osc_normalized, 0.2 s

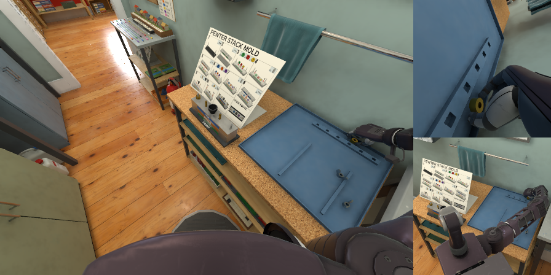R 428 -646 16, 20 -35 -91, 86 51 0, 15, tips 13 20 104, 13 59 105, 6 37 62, -8 34 55, -18 32 50. Base. Camera 122 -6 506, 57 -2 -82, -3 -100 0

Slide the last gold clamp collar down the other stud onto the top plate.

[0.000, 0.000, 0.000, 0.000, 0.000, 0.000, 0.63, 0.000, 0.000, 0.000, 0.000, 0.000, 0.000, 0.000, 0.000, 0.000, 0.000, 0.000, 0.000, 0.000, 0.000, 0.000, 0.000, 0.000, 0.000]
